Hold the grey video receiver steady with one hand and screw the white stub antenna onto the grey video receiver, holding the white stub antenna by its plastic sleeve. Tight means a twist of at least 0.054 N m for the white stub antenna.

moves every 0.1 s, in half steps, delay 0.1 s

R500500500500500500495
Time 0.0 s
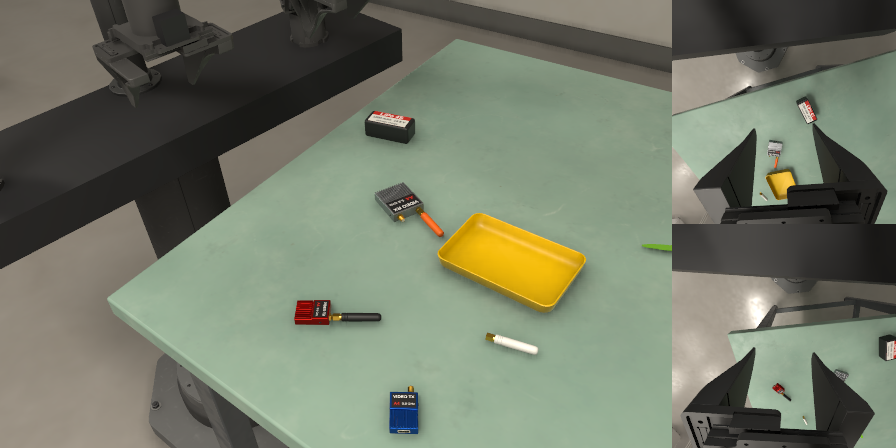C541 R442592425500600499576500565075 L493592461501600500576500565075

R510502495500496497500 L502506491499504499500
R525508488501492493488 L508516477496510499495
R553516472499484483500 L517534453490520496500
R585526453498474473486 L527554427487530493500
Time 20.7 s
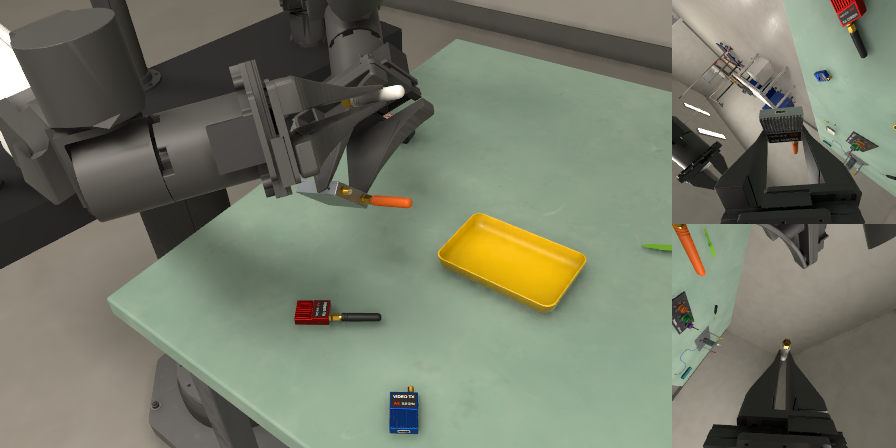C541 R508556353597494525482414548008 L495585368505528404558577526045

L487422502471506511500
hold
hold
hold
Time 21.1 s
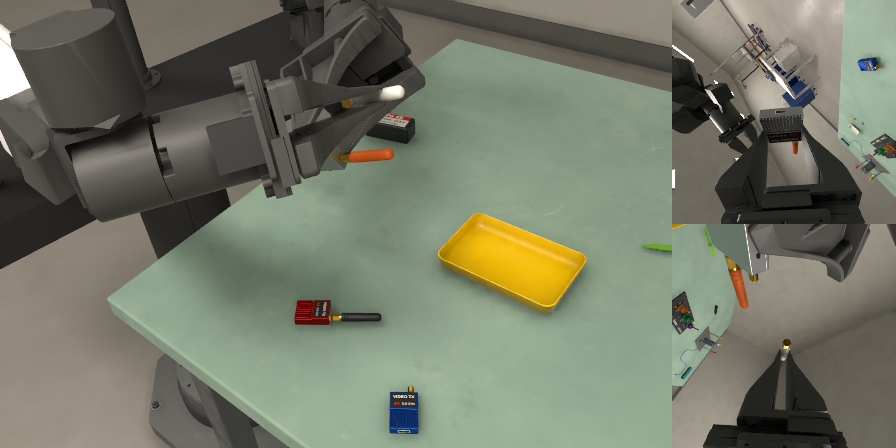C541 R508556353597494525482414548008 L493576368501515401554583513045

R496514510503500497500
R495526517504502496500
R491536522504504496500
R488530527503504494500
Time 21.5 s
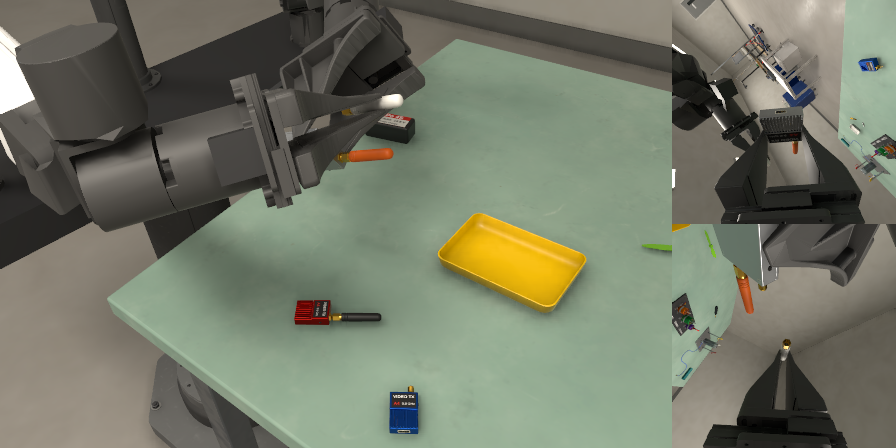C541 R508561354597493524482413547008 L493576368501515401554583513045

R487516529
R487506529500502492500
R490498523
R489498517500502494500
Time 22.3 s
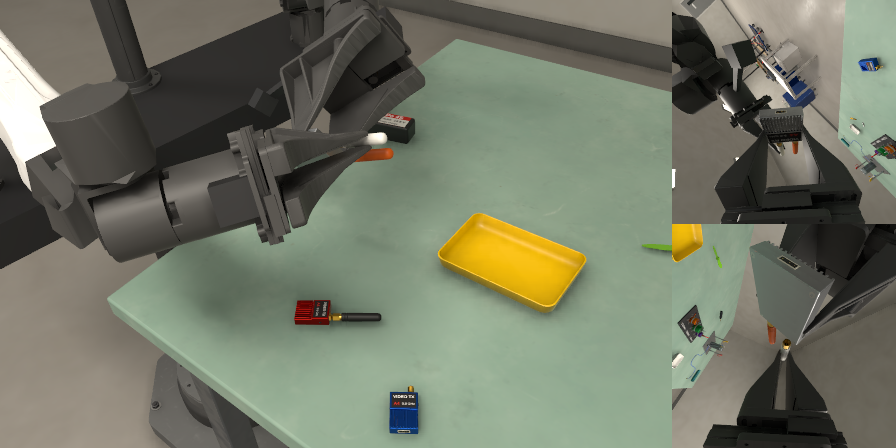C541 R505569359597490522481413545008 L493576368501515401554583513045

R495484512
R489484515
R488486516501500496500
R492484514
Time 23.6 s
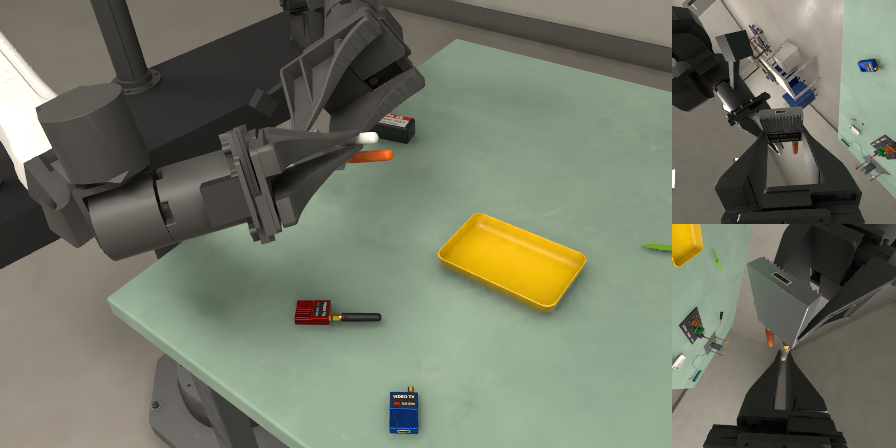C541 R503570360597489522481412544008 L492577368501516401554583513045

R496484507497500497500
R498486509
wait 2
R496490507499498499500
R496492510500496500500
R496494513501494501500
R496496510
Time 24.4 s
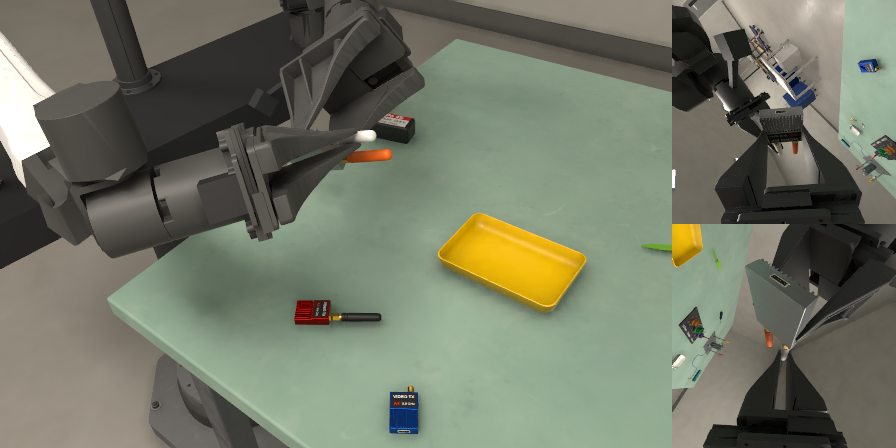C541 R503570361597489522480412544008 L493577368501515401554583513045

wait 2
R492502509500498500500
R488506508497502500500
R489508509485508510500
R492506509471514522500
R493504505460520528500
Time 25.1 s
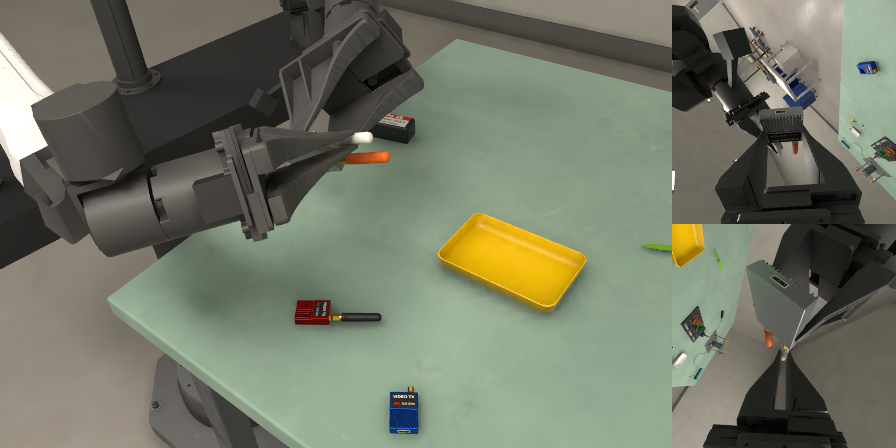C541 R502570361598493519484414548008 L492577368499516401554583513045

R493504505456524533500
R493504505455524534500
R496504504453524536500
R497504506453524536500
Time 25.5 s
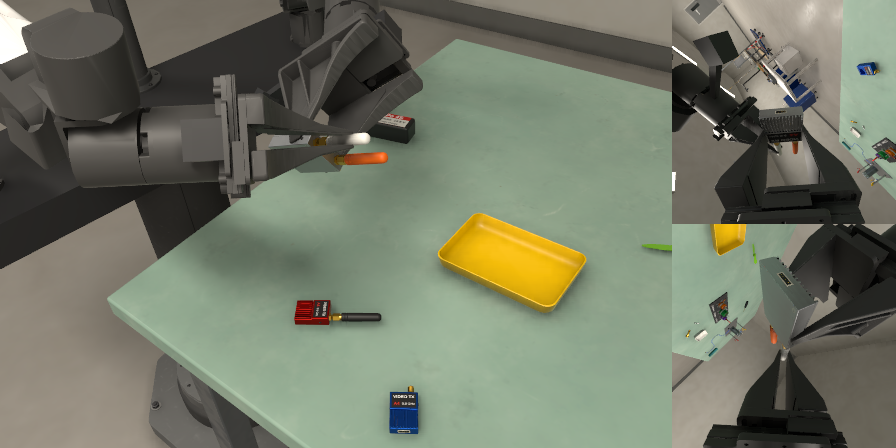C541 R502571361599511506505425566008 L492577368499516401554583513045

R497506506453524536500
R497506506453524536500
R497504506456524533500
R503502500468516525500
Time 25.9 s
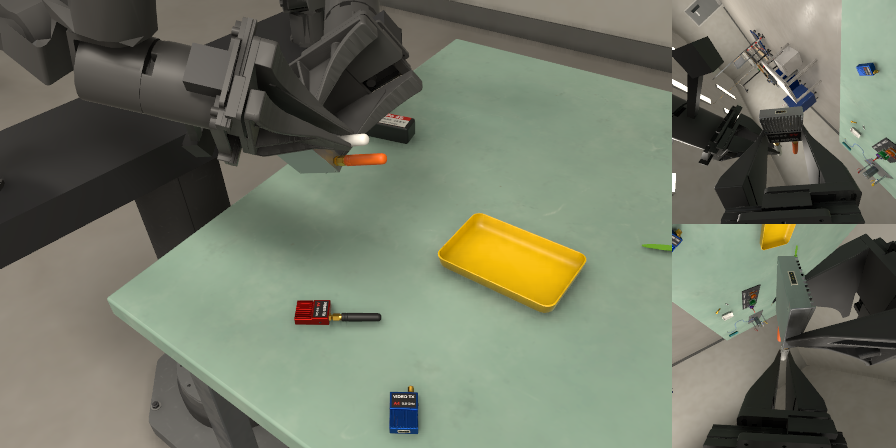C541 R502571361594531483531450581008 L492578369499517401554583513045

R510498495482508516500
R517492491
R522490488
R521492489
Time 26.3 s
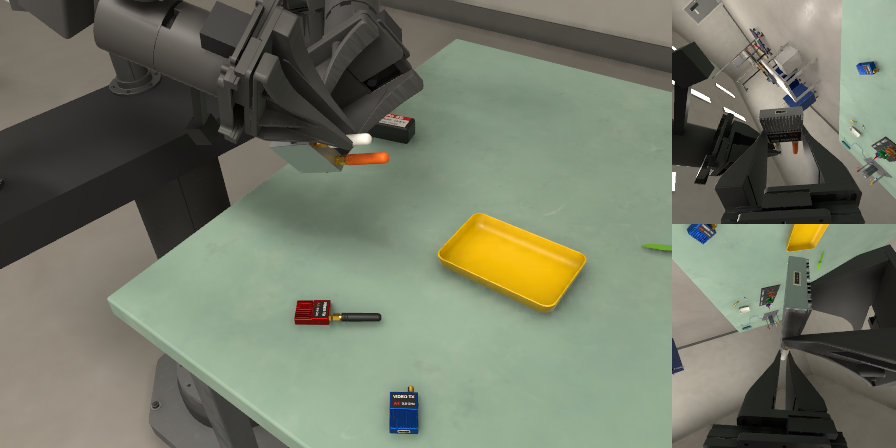C541 R502571360589537475539461584008 L492577368500516401554583513045

hold
hold
hold
R507494490497504497522
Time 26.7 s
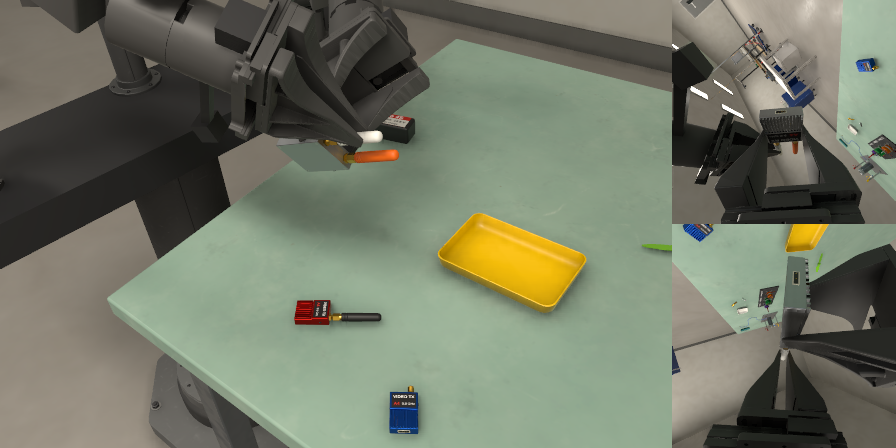C541 R504570360589538476538462584008 L493577368501516401553584514045

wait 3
R504494493
R497490494499500499500
R486486498496496502500
R463486504489488509500
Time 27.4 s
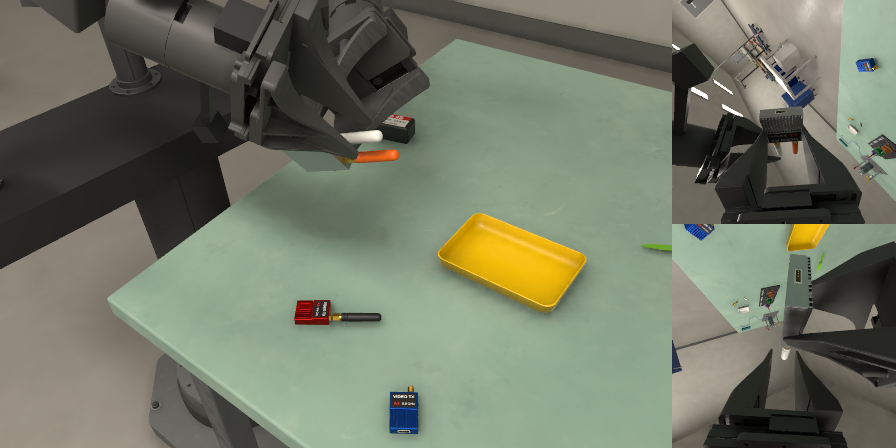C541 R504570359589538476539462584030 L493577368501516401553584514045

R437486510478478518500 L497470503491502498500
R414488516464464524500 L490474507493506490500
R402496524453452530500 L481480515495512479500
R397504532448442533500 L473494529497522465500
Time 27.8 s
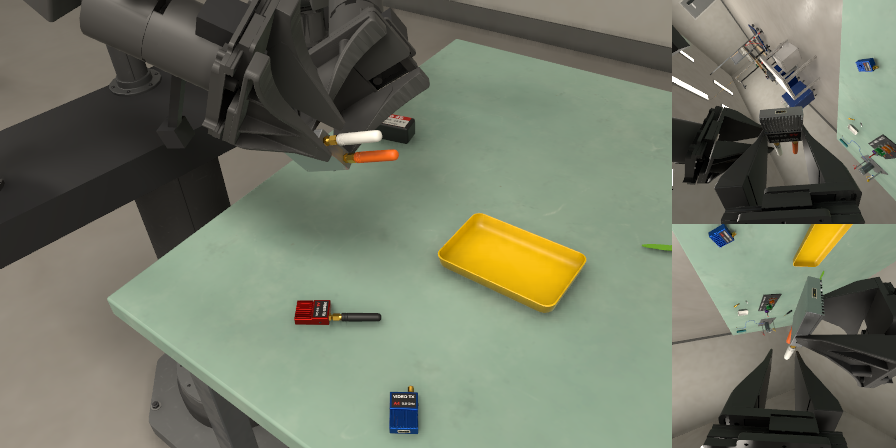C541 R494570361587546483529479593030 L493577369500516401555582513045

R394512538448436533500 L461506543501532452500
R394514541450430530500 L450516554502540442500
R393514542451428526500 L444520560502546436500
R396506548455424519500 L445520566499550434500
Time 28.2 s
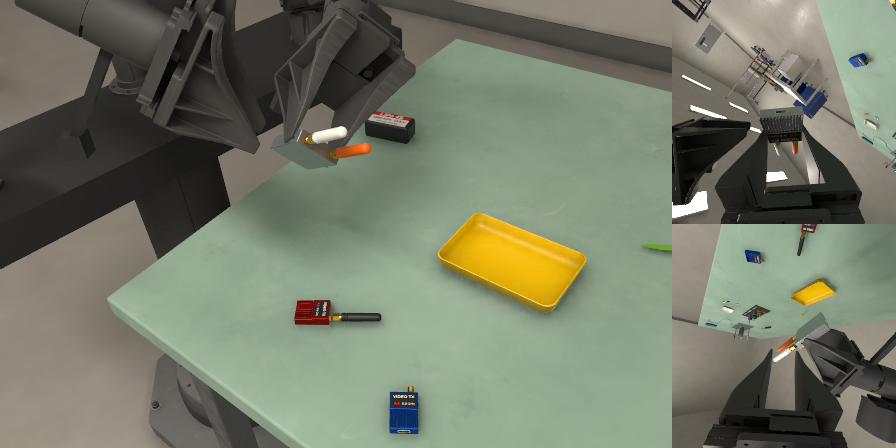C541 R477572367581559498493512599030 L487581375487520403577563503045

R399500556457420512500 L447520569496552434500
R405492565459418506500 L450518571492554435500
R408488570462418500500 L449516570488556437500
R412486574464418494500 L449512570482556440500
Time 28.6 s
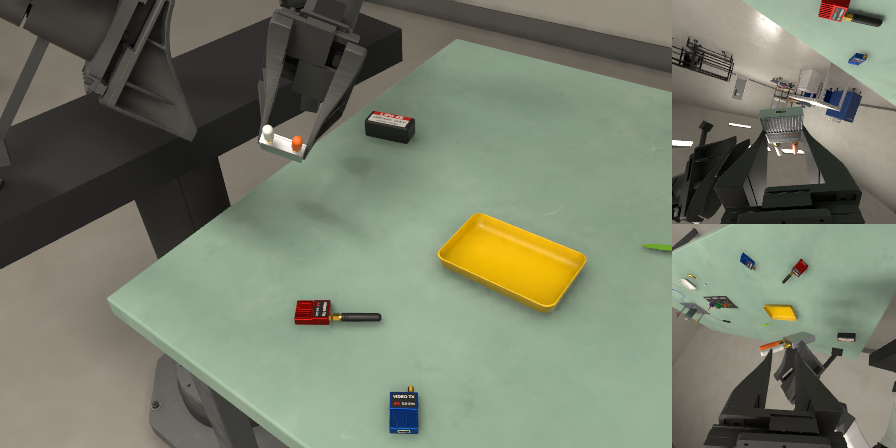C541 R463573374573567515453532582030 L480586385470527408592534480045

R418486580470420488500 L450512568479558443500
R436492577474428484500 L452508567477556449500
R460498569478440482500 L456504563476554453500
R482506552484458485500 L462500552477544463500
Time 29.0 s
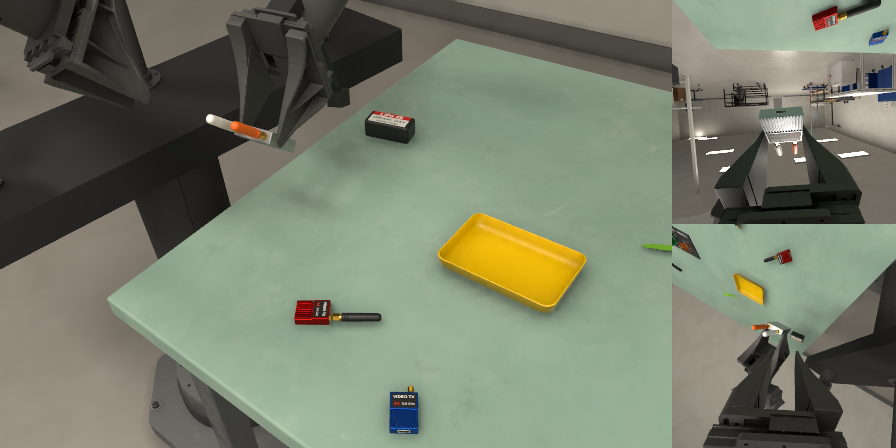C541 R449571388563568536423550540030 L472591397450532420584495446045

R496510534488476489500 L472498539482534472500
R501510525494486495500 L481496523
L488492513493512493500
hold
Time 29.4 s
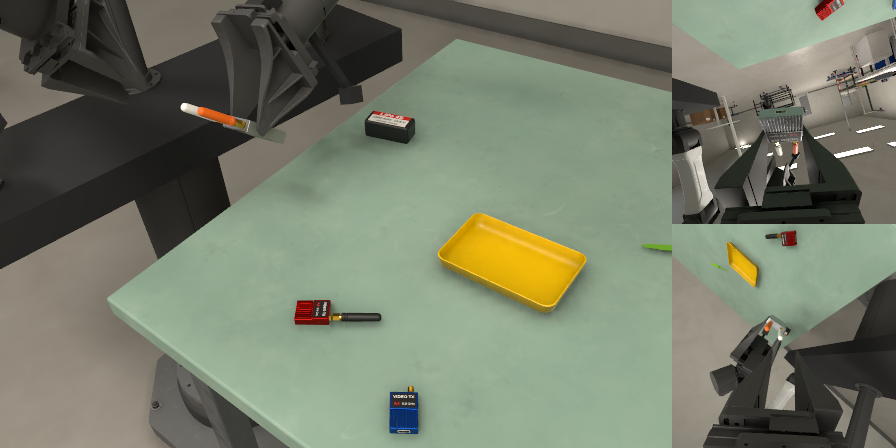C541 R448574393561568541421556525030 L469592403442534426572479434045

L492490509
R503498506
R509504508500496494500
R516514512500494494497
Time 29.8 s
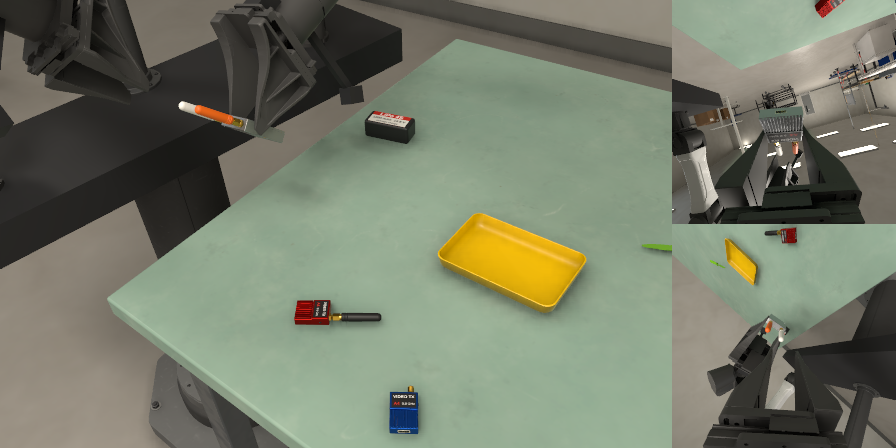C541 R449574394561568541421556525030 L468592403441534426571478433045

R528530517501490493500
R535540521502486491500
R539546523500486492500
R538546521497486492500
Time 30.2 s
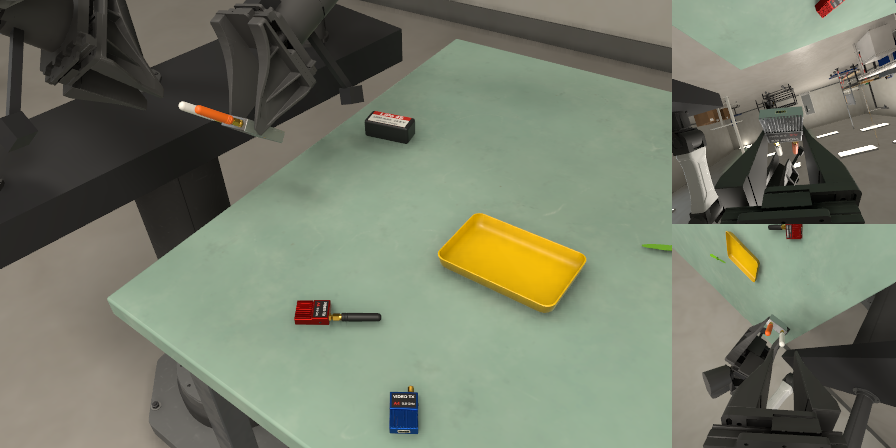C541 R453578396561566544422559520027 L468592403441534426571478433045

R532536521495488493500
R523526519494490495500
R515516514496494496500
hold
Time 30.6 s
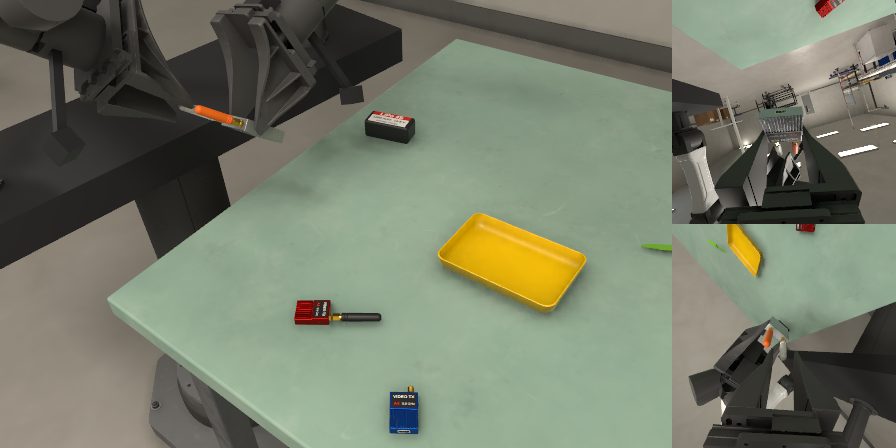C541 R458582398562564545424563514027 L468592403441534426571478433045

hold
hold
R500506503496498499493
R500504503493496496481
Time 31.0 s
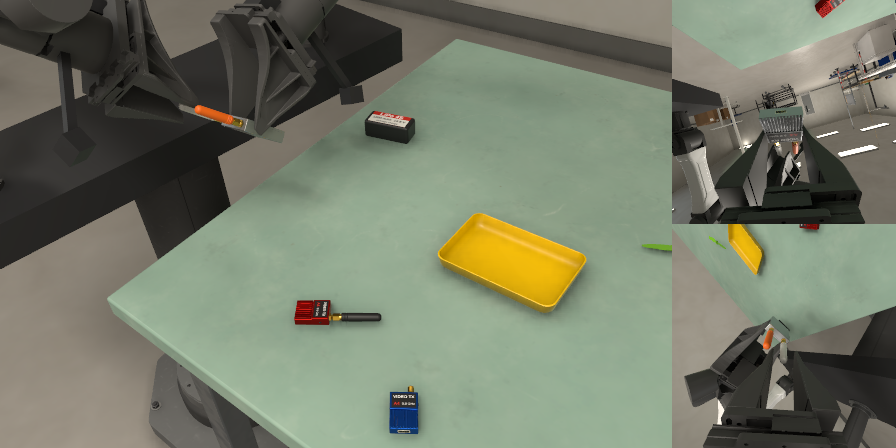C541 R458583399562564545424564513020 L468592403441534426571478433045

R500504503
R499502501500502500500
R499502501522524518500
R497502503550552538497
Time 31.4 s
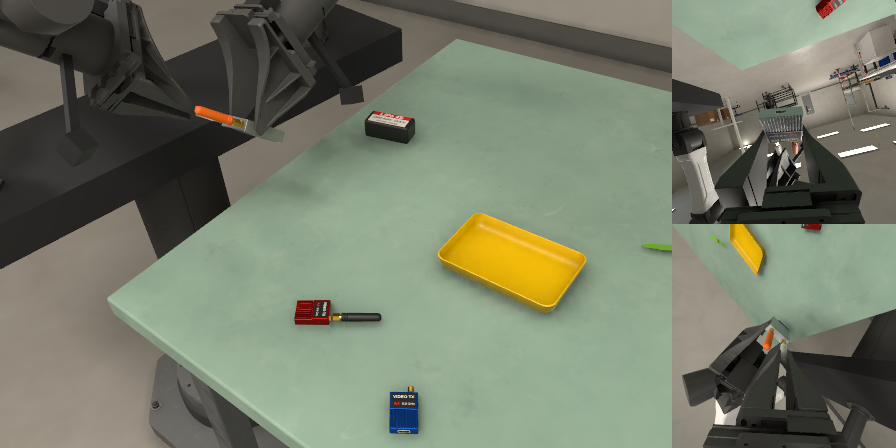C541 R459583399562564545425564513009 L468592403441534427571478433045

R499502501571576555500
R500502503585588565500
R500500503590594567500
R500500506590596567500
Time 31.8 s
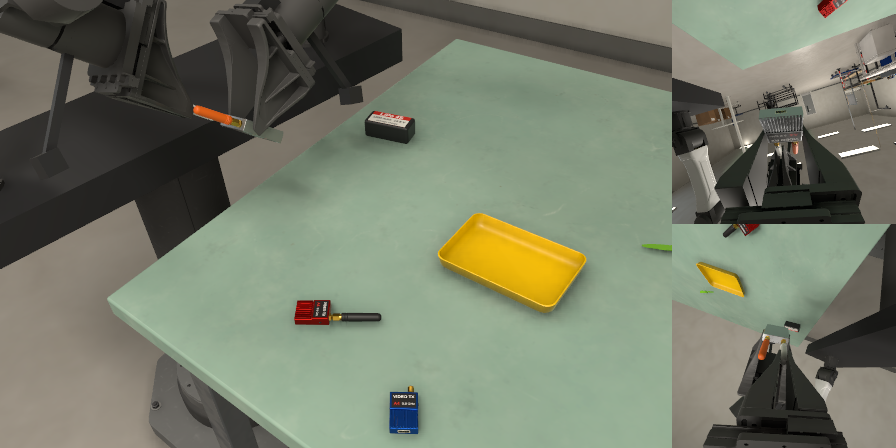C541 R458584399562564545433515572009 L468592403441534427571478433045

R502498507590594567500
R503496506592594566500
R505496507593594567500
R506494508595596566500
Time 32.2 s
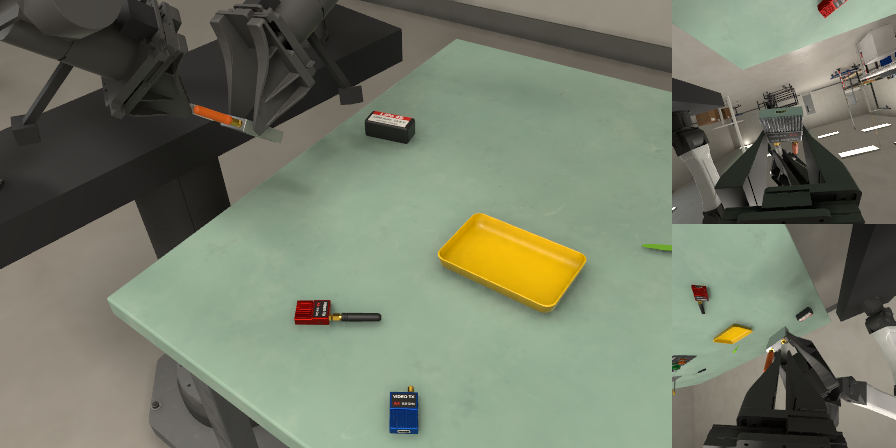C541 R457584400562565544480459589009 L468592403441534427571478433045

R507494507595596566500
R507492504595596566500
R509492505593596564500
R509494505595596566500
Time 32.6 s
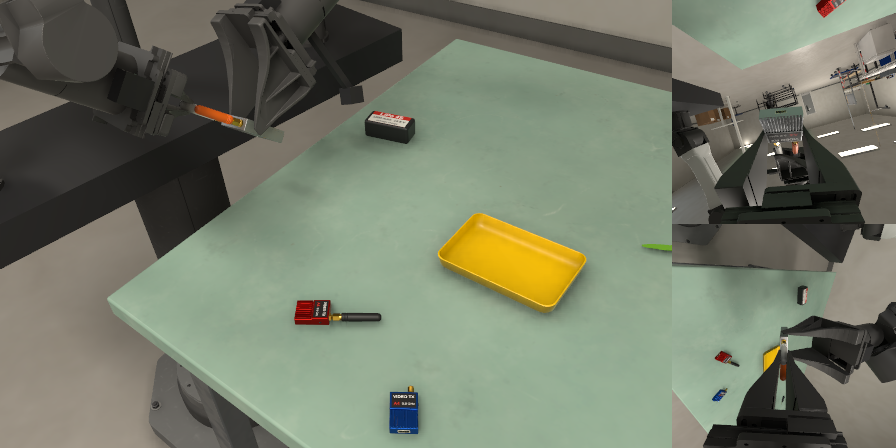C541 R457583401561566543554425538009 L468592403441533427571478433045

R509494502596596564500
R508496500593596564500
R506496500592598566500
R504496498589596563500
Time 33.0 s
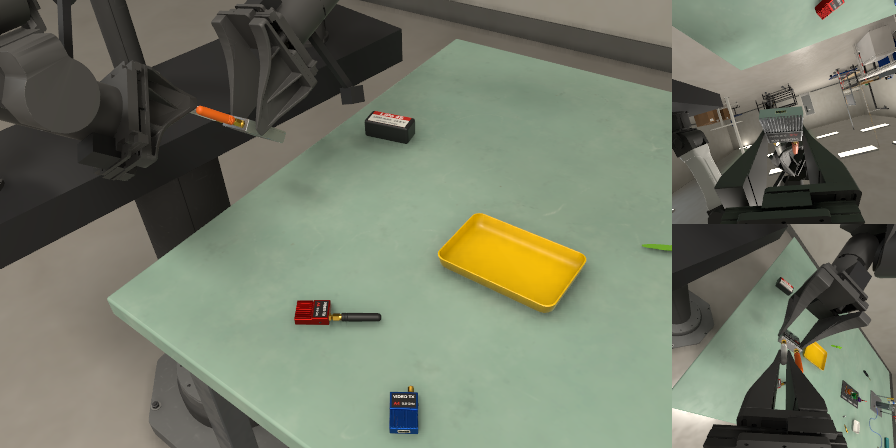C541 R458583401561565545579454460009 L469592403441534426571478433045

R504496498580586558500
R503498497568574550500
R501498496547550532500
hold
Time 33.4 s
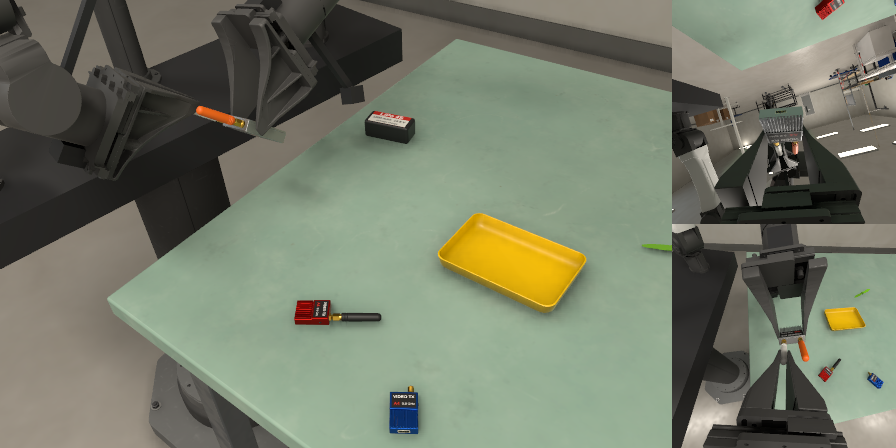C541 R459583401562564545557503418009 L469592403441534427571478433045

hold
hold
R500498500499502501512
hold
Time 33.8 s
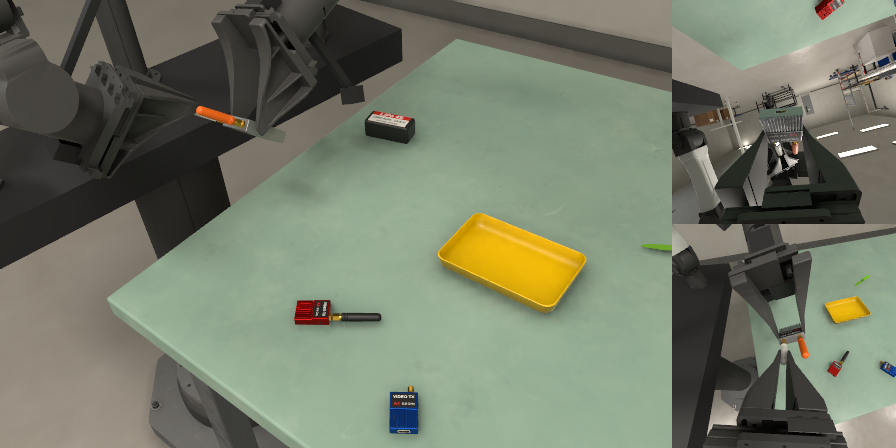C541 R459583401562564546555507417009 L469592403441534426571478433045

hold
hold
R499498501484486488500
R499498504456458468500
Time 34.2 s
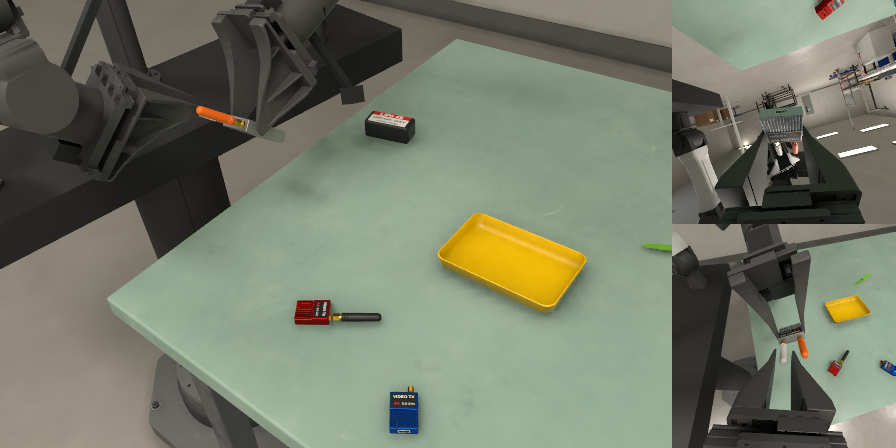C541 R459583401562564545556505417021 L469592403441534426571478433045

R500498506432432450500
R503500503420418442500
R501502499417414440500
R499506499414412440500
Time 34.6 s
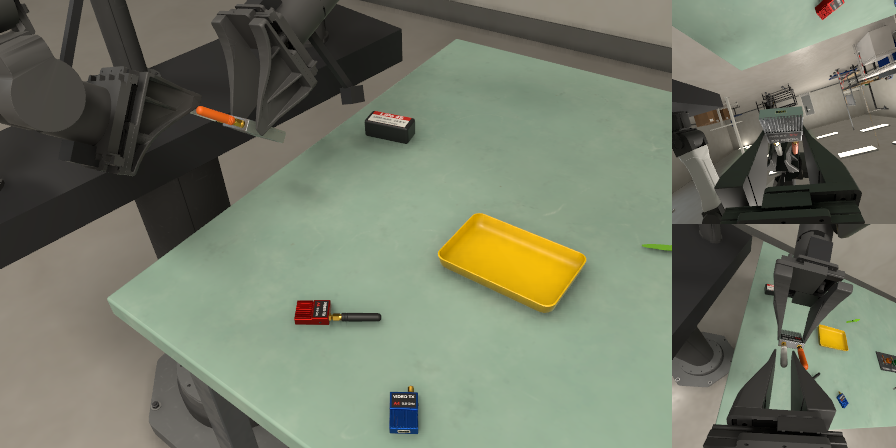C541 R458582402563564545578454457021 L469592403441534426571478433045

R499506499414412440500
R499506499414412440500
R500506497416412441500
R501508496416412441500
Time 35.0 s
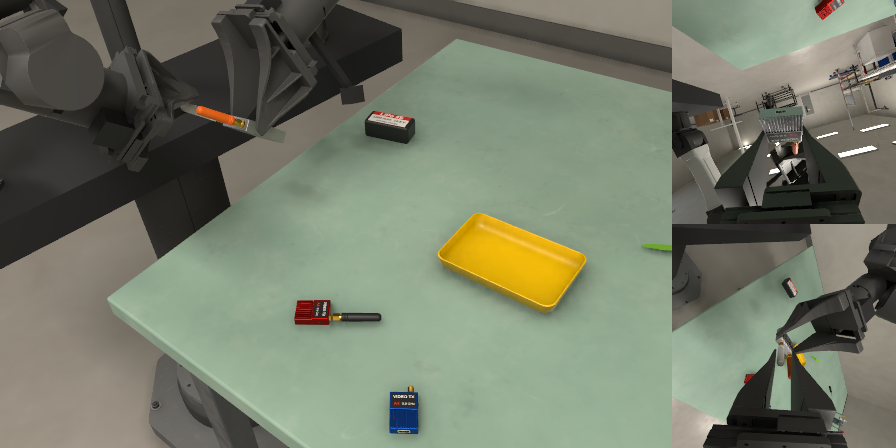C541 R458583402563564545558424527021 L469592403441534426571478433045

R501508496414412440500
R501508496416412441500
R501506496414412440500
R503496497414412437500
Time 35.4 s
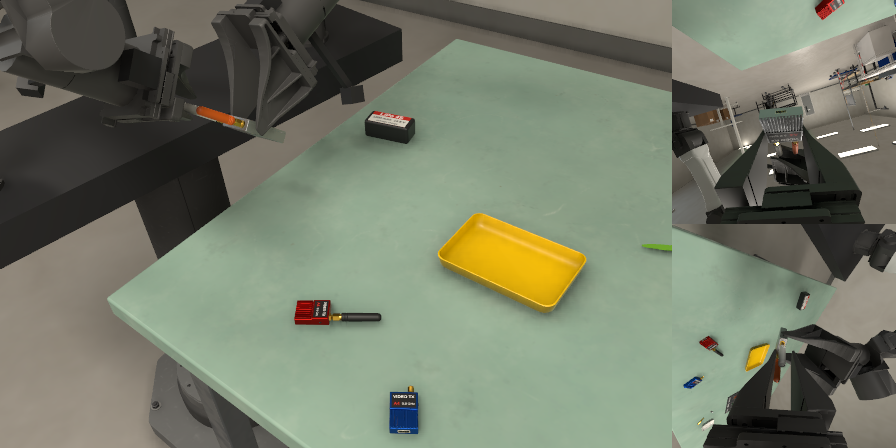C541 R458585401561565546503440580021 L469592403441534426571478433045

R503488497414412434500
R501490499414412437500
R500496500414414437500
R501500499416414438500
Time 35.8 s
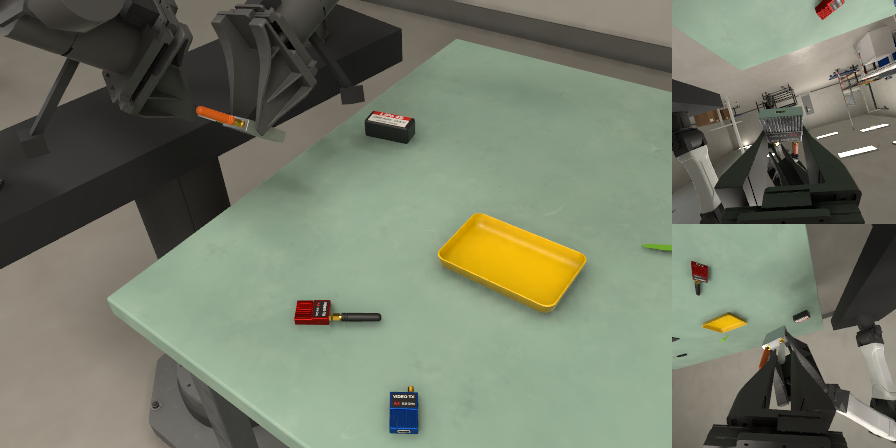C541 R458584401562564545445495583021 L469592403441534427571478433045

R501500499414412437500
R503496497413412438500
R501496499421422444500
R501494501436436454500
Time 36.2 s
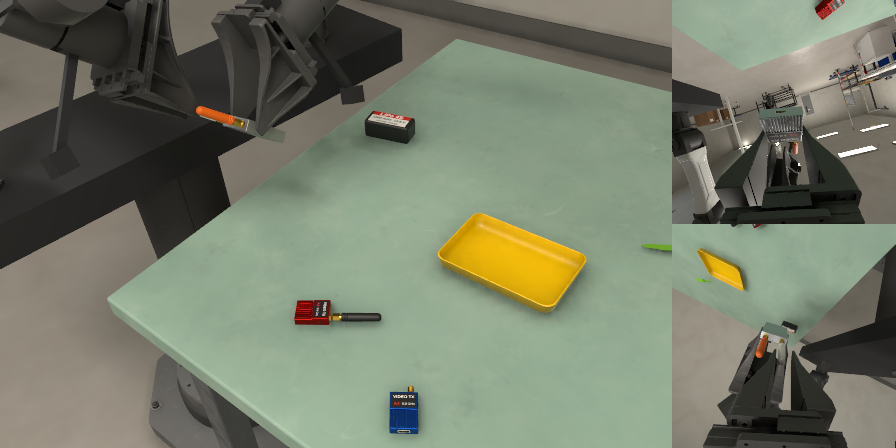C541 R459584400562564545421551535021 L469592403441534427571478433045

R500496503456458468488
R500498500475476483500
hold
R497500500496496496497
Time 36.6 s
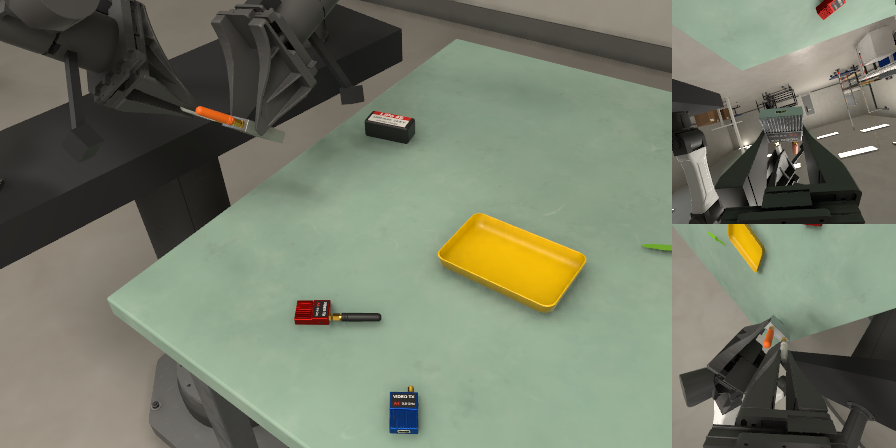C541 R459584400562564545425565510009 L468592403441534427571478433045

hold
R499500501499500499500
R499500501513514509500
R496502499538540527500
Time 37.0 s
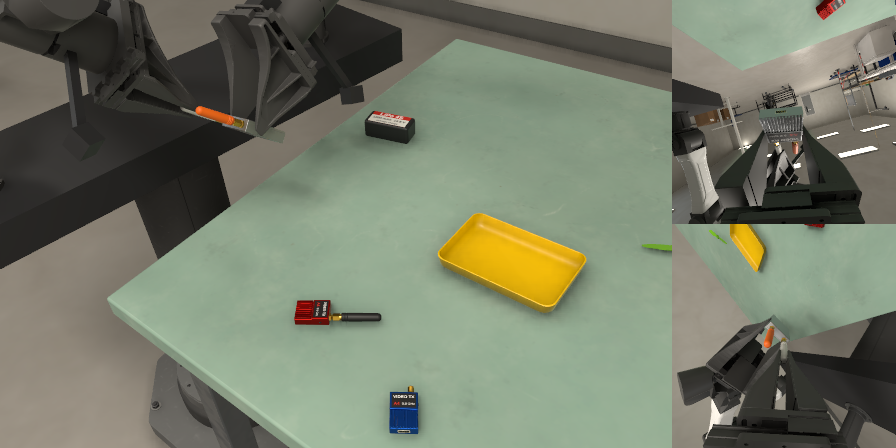C541 R459584401562564545425565511008 L468592403441534427571478433045

R496502499563566547500
R496502499580584561500
R497502500588592567500
R496500504590596570500
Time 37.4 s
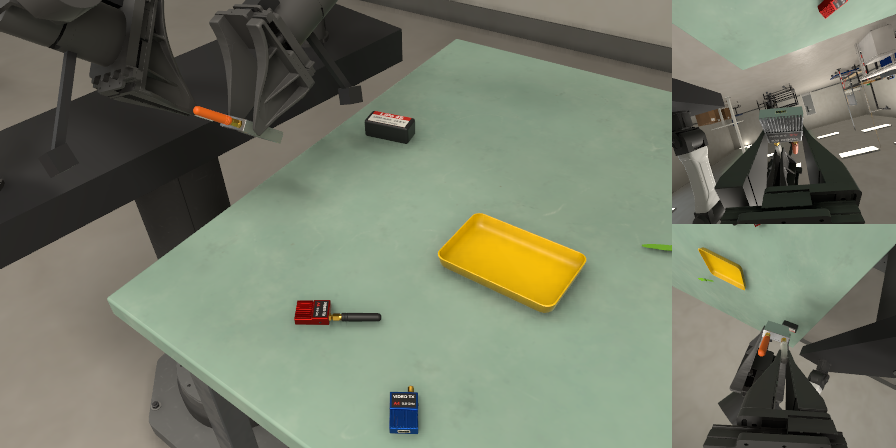C541 R458584400563564545428525565008 L468592403441534427571479433045

R497500506593596570500 L497488503
R499500507595596569500
R499498507595596569500
R500498508595594569500
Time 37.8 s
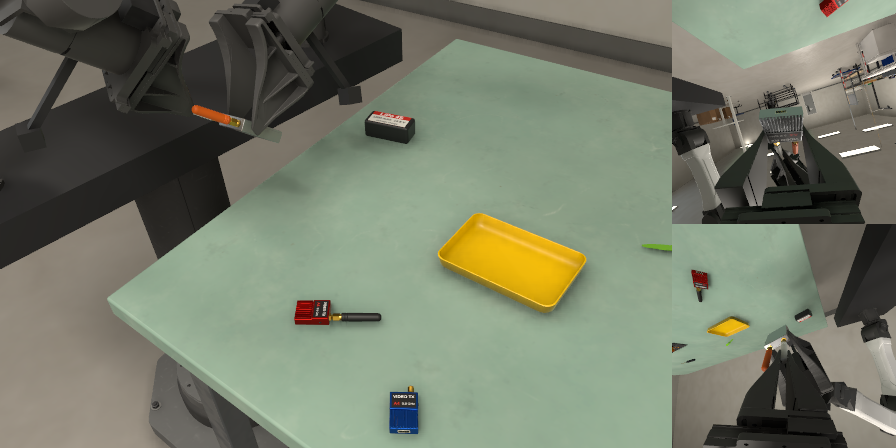C541 R458584401563565543479460589008 L468592404440534427570479432045

R500496508596596567500
R502494510597596568500
R503494508596596567500
R506494508597596566500
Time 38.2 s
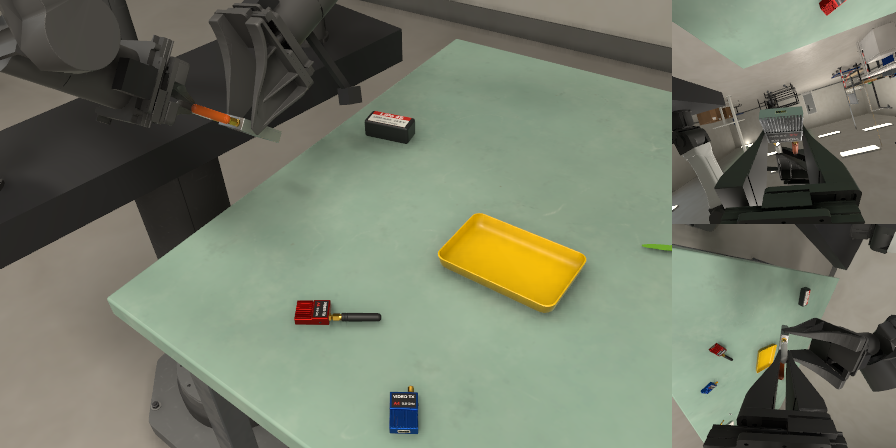C541 R457584401562566543546426548008 L468592403440533427570478432045

R506494508597596566500
R507494507599596564500
R506494505596596564500
R504492504593596564500
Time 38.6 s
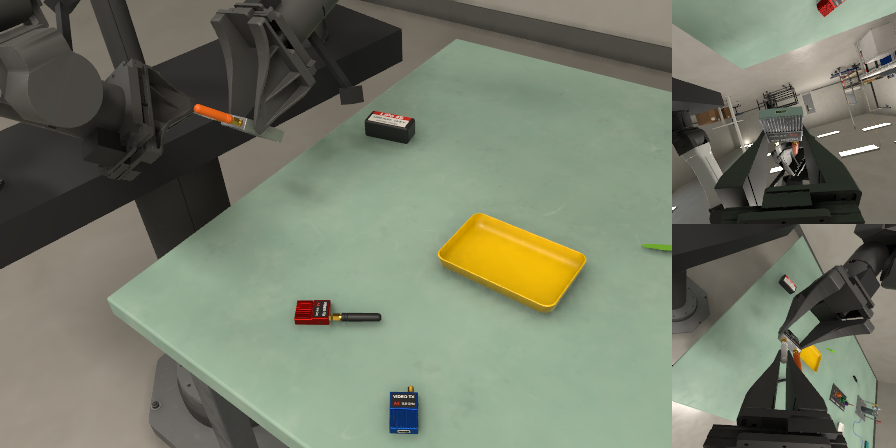C541 R458584401561565544579447470008 L468592403441534427571478433045

R506490503587590562500
R504492501578582554500
R503492500560562539500
R503492500533536520500
